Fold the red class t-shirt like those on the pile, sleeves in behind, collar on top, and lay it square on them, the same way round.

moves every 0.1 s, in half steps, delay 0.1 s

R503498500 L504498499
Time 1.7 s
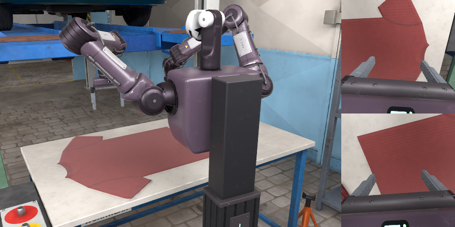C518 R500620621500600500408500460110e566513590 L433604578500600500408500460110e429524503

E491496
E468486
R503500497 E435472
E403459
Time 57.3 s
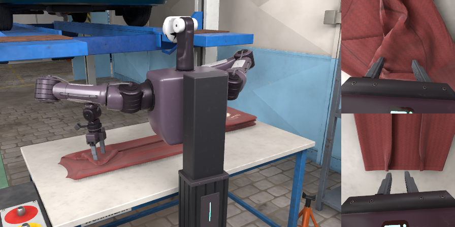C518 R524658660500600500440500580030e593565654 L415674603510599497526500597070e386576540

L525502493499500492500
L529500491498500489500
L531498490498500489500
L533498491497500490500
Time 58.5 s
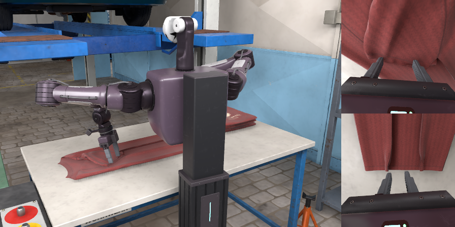C518 R524658660500600500440500580030e593565654 L434674597524597493526500597070e385579542

L527498492
L527498492
L523498492500500500497
L520494492
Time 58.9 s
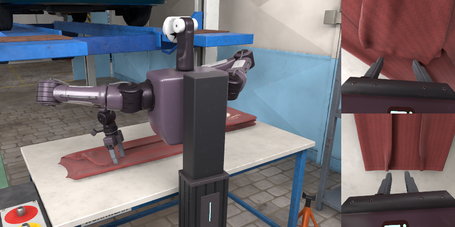C518 R524658660500600500440500580030e593565654 L440674596524597493526501597070e385579544

L517490493501500498495
L515484493
L513480495500500500497
L513478499500502503500
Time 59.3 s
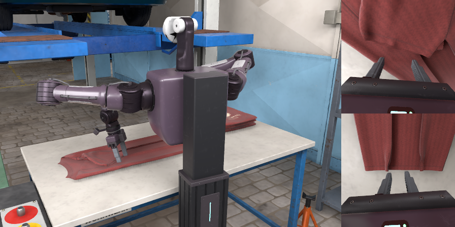C518 R524658660500600500440500580030e593565654 L443671595524597493526500597062e385579543

L512478504502506504495
L510480510503510507500
L507478517503514507496
L503478527503514507500
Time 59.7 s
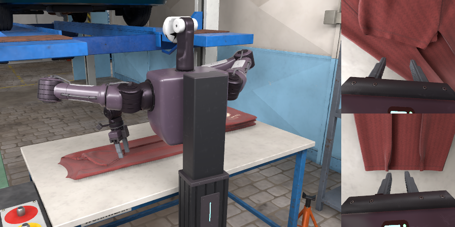C518 R524658660500600500440500580030e593565654 L445666598519598494534500594053e386576548

L501478533503514510496
L499476539503514510500e510472551
L499476543503514507497e513472548
L498478540503512507500e512480542
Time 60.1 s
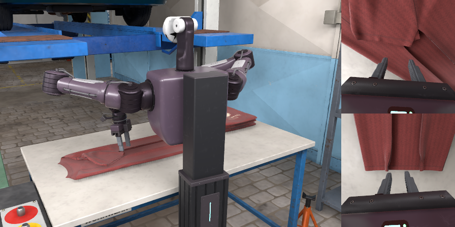C518 R524658660500600500440500580030e593565654 L444662606513599494543500590046e388571559

L496482537504510505500e513486536
L498486528502508504500e509484526
L498490520502504504500
L500494510
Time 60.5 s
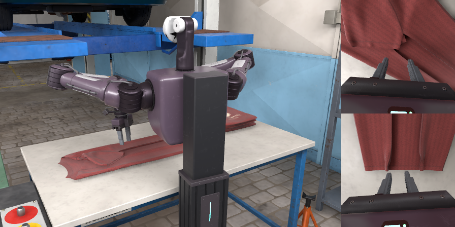C518 R524658660500600500440500580030e593565654 L444659613509599495548500588046e390567565

hold
hold
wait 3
R501496498 L501496498
R501486498e496488502 L500486497e500488503
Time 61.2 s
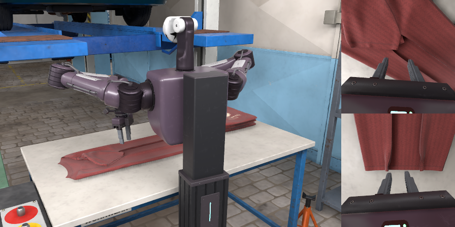C518 R524658660500600500440500580030e594565654 L444658613509600495548500588046e390567565

R501470498e496472502 L500470497e500472503
R501458498e496460502 L501458498e500460503
R500450497e497454500 L501448498e502454501
R500446497e497454500 L501446498e502454501
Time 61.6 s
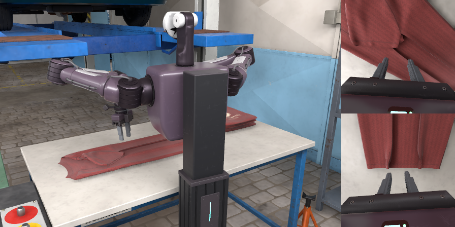C518 R524651660500600500440500580030e594556654 L444651613509600495548500588046e390559565

R501450498e497456500 L501452498e500456503
R501458498e496458502 L501458498e500460503
R501458498e496460502 L501458498e500460503
R501458498e496460502 L500458497e500460503
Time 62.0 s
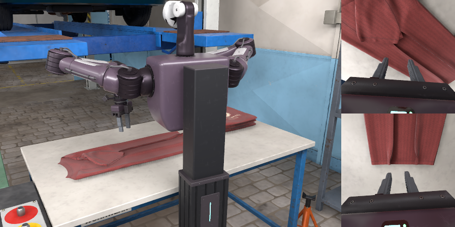C518 R524639660500600500440500580030e594547654 L444639613509600495548500588046e390549564

R501456498e496458502 L500458497e500458503
R501458498e496458502 L501458498e502458504
R501462498e496460502 L501460498e502460504
R501470498e495466504 L501470498e501464506
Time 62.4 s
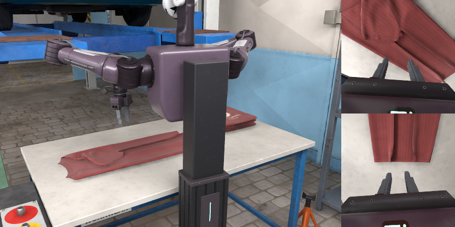C518 R524630660500600500440500580030e594537654 L444630613509600495548500588046e390540564

R500484497e495478504 L501486498e500478507
L501496498
hold
hold
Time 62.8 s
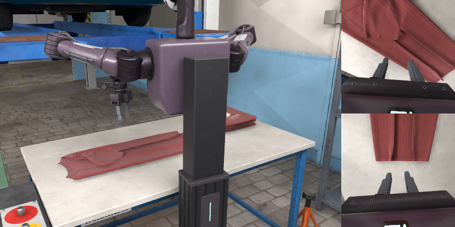C518 R524628660500600500440500580030e593535654 L444629613509600495548500588046e390537565

hold
hold
B500495502
B500484508
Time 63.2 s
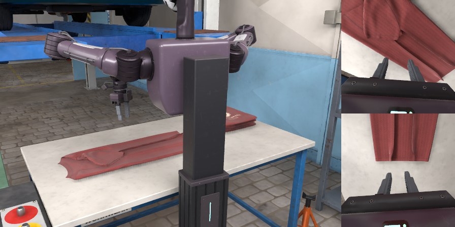C518 R524628660500600500440500580030e594535655 L444628613509600495548500588046e391537565

B500470515
B500458520
B501450523
B501448524
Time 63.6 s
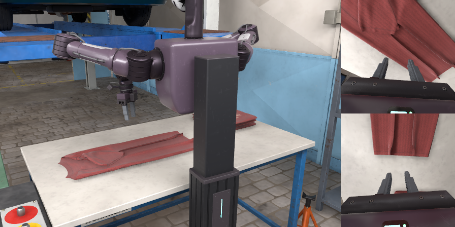C518 R533628668500600500436500576030e604535666 L456628616509600496543500590046e406537565

B501450523
B500457521
B500467517
B500480510
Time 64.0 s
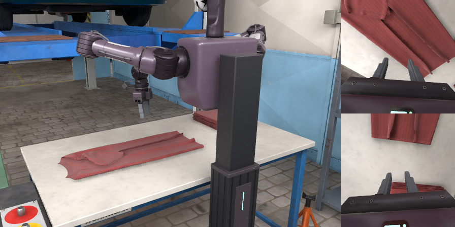C518 R544628677500600499431500572030e613535679 L470628621509600496537500593046e422537565

hold
hold
R498500490500504500500 L496500504501502501500 B500500500
R504502484500508500500 L499500516501504501500
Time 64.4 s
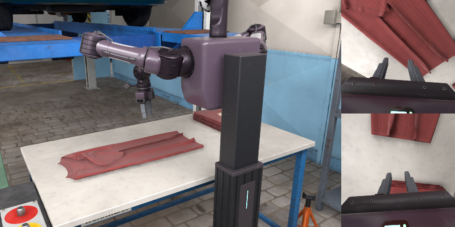C518 R544628677500600500431500572030e614535681 L470628621509600497537500593046e424537566

R512504484500512500500 L505500527503506503500
R513506480500516500500 L504502534504508504500
R510508471500520500500 L502504540503510506500
R507508463500524500503 L499506545503510506500
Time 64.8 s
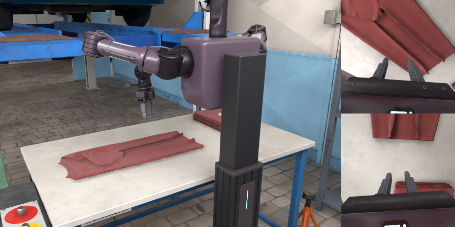C518 R546630672500600500440500580030e615536681 L471629629506600498542499591046e426537573

R505510459500528500500 L499508551506512505500
R508514456500530500504 L501510555507514507500
R510516454500532500500 L504512561507516507500
R508518456501534501500 L508512562507516507497e526496554
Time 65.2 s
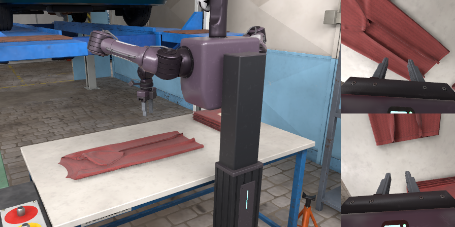C518 R548633663500600500460500592034e614538682 L471632642501600502552498585046e430537584

R505520456500534500500 L509514560507516507500
R504518457500534500500 L511514559509516508500
R500518462500536500500 L513518553509518508500
R497520465500536500504e471508508 L516518550507518507500
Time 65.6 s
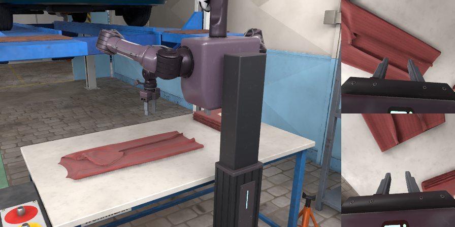C518 R548638654500600500490500599034e610541684 L474636657496600508564496577043e436537595

R496522469500534500500 L519518547507516507500
R495522473500534500500 L523518543507516507500
R493522475500538500500 L527520539507514507500
R492522476500538500500 L528522537506510505500
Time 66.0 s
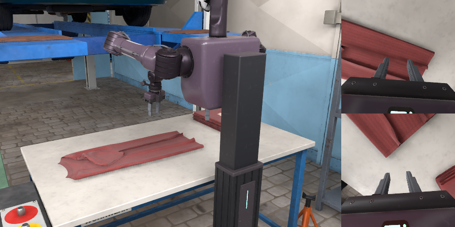C518 R547643648500600500518500598038e603544685 L479641667492599514573496569043e443539604

R489524479500538500500 L530524536504510504500
R486526479501538501500 L531526534503510503500
R485528478501538501503 L533528536502510504500
R485528478500538500500 L535530535503510506500
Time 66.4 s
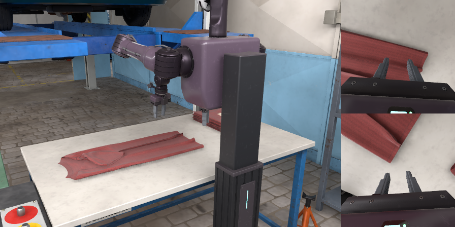C518 R544649644500600500542500591038e596550686 L485646674490598515577498564043e451544612

R484528479500538500500 L538532535504510504500
R482528481500538500504e466522501 L540532534503508503500
R482528481500536500500e470522500 L539532528503508503500e552522532
R484528482500534500500e473526497 L539532525504510504500
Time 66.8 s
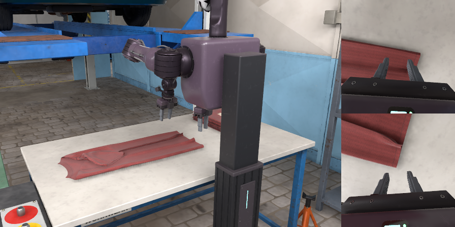C518 R541656641500600500567500575042e588556686 L494654682489598518581499558043e461549619

R482524487501532501500e476522497 L536530523503508503500
R484522488500528500500 L533528520503506503500
R485520489500522500500 L527522514503506503500
R487516491501518501500 L523516510501506501500
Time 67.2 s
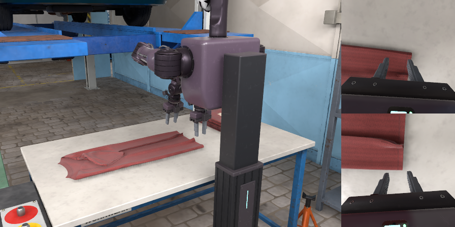C518 R537661639500600500581500558042e583561686 L501660687487597520585500553043e470553624

R491512492500514500500 L519514506501504501500
R494508495500510500500 L513510504e513522504
R496504496500506500500 L507504501
hold
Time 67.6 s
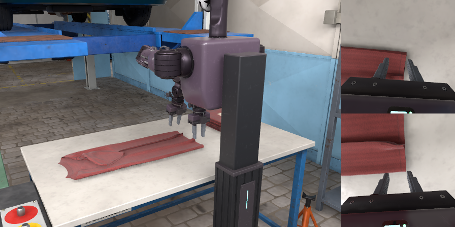C518 R535663638500600500586500551042e582563685 L505663689487597521585500552043e473557625

R500498497
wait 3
L498498496
R497498497 L497498494
hold
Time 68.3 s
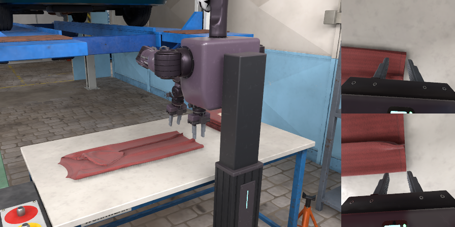C518 R536663638500600500586500551042e582563685 L504663688487597521585500552043e473557624

hold
R500500497
hold
R500502497 L500502497
R500506497 L500506497
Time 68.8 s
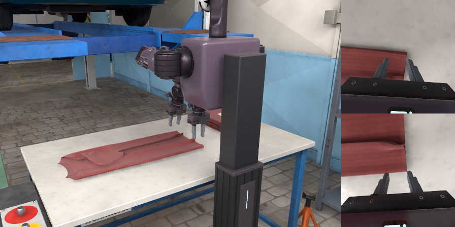C518 R535663638500600500586500551042e582563685 L504663688487597521585500552043e473557624

R500512497 L500510497
R499516499 L497516497e500518497
R496522499 L496522499e498528496
R496528499 L496526499e503534497
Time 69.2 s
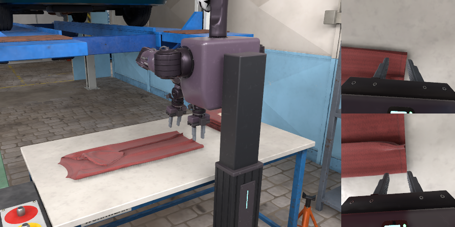C518 R535666638500600500586500551042e581565685 L504666688487597521585500552043e473561624

R497530500 L497530497500502500500
R499530499 L496530499
R500530497 L496528499e504532496
R499524499 L497522497e500532494
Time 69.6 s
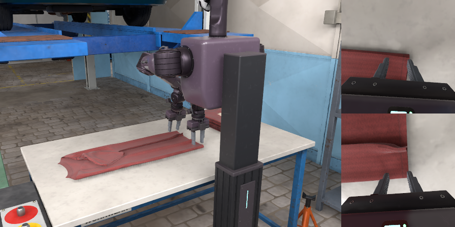C518 R535674638500600500586500551042e580569684 L503673689487597521586500551043e474567624

R499518499 L497516497e501524496
R496512499 L499512499503500500500e504514498
R497508497 L497508497
hold
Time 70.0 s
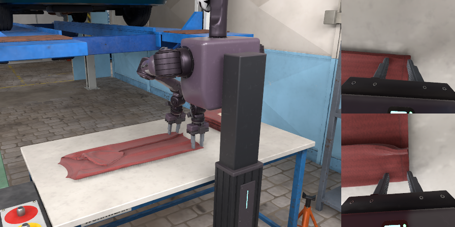C518 R534677638500600500586500551042e580571683 L503676689487597522586500551043e474570623

hold
R497506497500500500497 L497506497499500501495
R496506496500500500490 L494506495499500501490
R494506495500500500490
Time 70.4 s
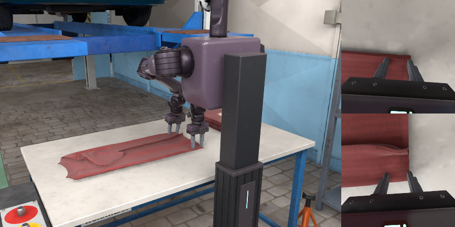C518 R534677638500600500586500552042e579571683 L503676689487597522586500551044e474570623

R494506495500500500490 L493506493500500500490
R494506495 L493506493500500500493
R496506496500500500490 L493506493500500500490
R496506496 L493506493
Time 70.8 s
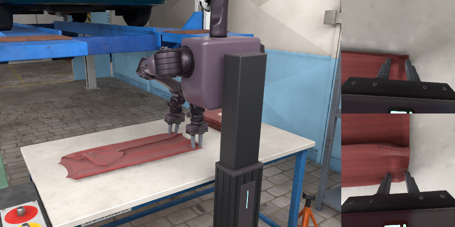C518 R533677638500600500586500552030e578571683 L502676688488597522586499551034e472570623

R497506494500500500494 L491506492499500501490
R495506493 L494506492497500500494
R496506496500500500494 L494506492497500500490
R494506495 L494506492
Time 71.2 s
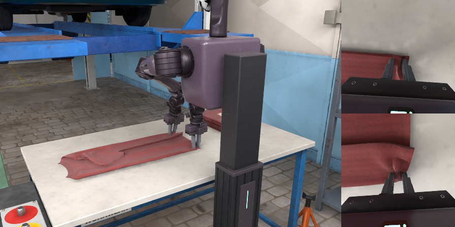C518 R532677637500600500586500552014e577571683 L501676688488597522586500551015e472569622

R495506493500500500493 L493504493500500500493
R494506492500500500493 L491504492500500500493
R493506493 L491506492
hold
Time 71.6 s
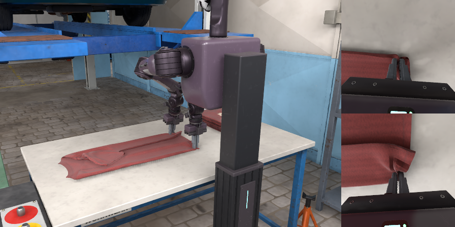C518 R531677636500600500585500552004e576572682 L500676687488597522586499551006e470569622

L495504493
hold
hold
hold
R497500494 L495498493
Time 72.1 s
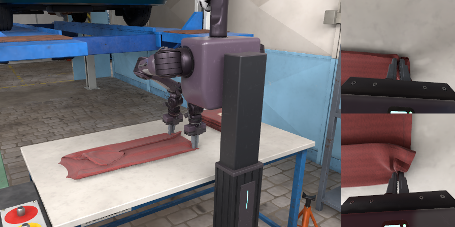C518 R531677636500600500585499552004e576572682 L499676687488597522586499551006e470569622

R495490493 L493490493
R491480492500500500495 L491478492500500500495
R490470490 L490468490
R490460488 L488460489
